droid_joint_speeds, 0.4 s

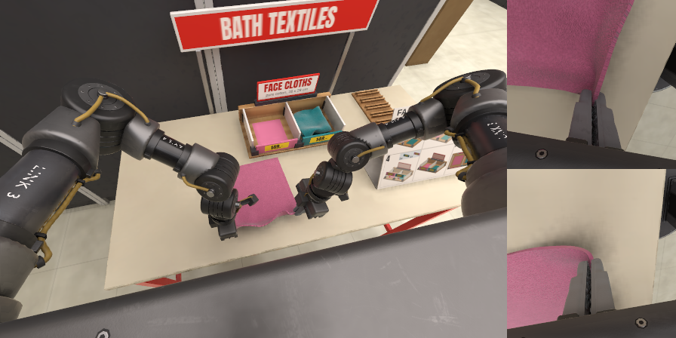R joints 75 42 -122 123 -43 -26 66, 336 -211 50, -1 26 -97, -100 -3 0, 2. L joints 82 -7 -126 109 -59 -18 114, 329 21 51, 0 0 -100, -100 -2 0, 3. Torso joints 861. Base. Head -12 58. Camera 118 -14 722, 52 -11 -85, -21 -98 0

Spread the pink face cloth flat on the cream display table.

[-0.20, 0.02, -0.04, 0.03, 0.13, -0.21, -0.11, 1.00, -0.23, -0.02, 0.03, 0.02, -0.15, -0.21, 0.08, 1.00, -0.002, 0.000, 0.000, 0.000, 0.00, 0.00]
